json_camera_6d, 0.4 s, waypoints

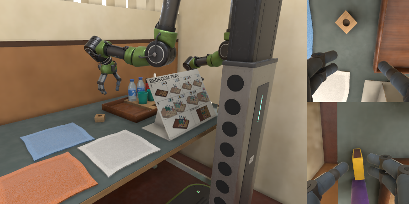R 285 -62 1477, -2 96 27, -58 21 -79, 30, tips 0 -24 145, 12 23 146, -12 23 146. L -227 -65 1059, 0 95 31, 70 -22 68, 66, tips 0 42 145, 12 -41 146, -12 -41 146. Base. Camera 448, 0 -95 -31
{"right": {"position": [0.285, -0.062, 1.477], "rotation": [0.814, 0.172, -0.556, -0.581, 0.213, -0.785], "gripper": 0.030, "thumb": [0.000, -0.024, 0.145], "index": [0.012, 0.023, 0.146], "middle": [-0.012, 0.023, 0.146]}, "left": {"position": [-0.227, -0.065, 1.059], "rotation": [-0.716, -0.214, 0.665, 0.698, -0.223, 0.680], "gripper": 0.066, "thumb": [0.000, 0.042, 0.145], "index": [0.012, -0.041, 0.146], "middle": [-0.012, -0.041, 0.146]}, "base": [0.000, 0.000, 0.000]}

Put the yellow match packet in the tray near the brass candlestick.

{"right": {"position": [0.285, -0.062, 1.477], "rotation": [0.814, 0.172, -0.556, -0.581, 0.213, -0.785], "gripper": 0.016, "thumb": [0.000, -0.017, 0.145], "index": [0.012, 0.015, 0.146], "middle": [-0.012, 0.014, 0.147]}, "left": {"position": [-0.227, -0.065, 1.059], "rotation": [-0.716, -0.215, 0.665, 0.698, -0.223, 0.680], "gripper": 0.067, "thumb": [0.000, 0.042, 0.146], "index": [0.012, -0.041, 0.146], "middle": [-0.012, -0.041, 0.146]}, "base": [0.000, 0.000, 0.000]}
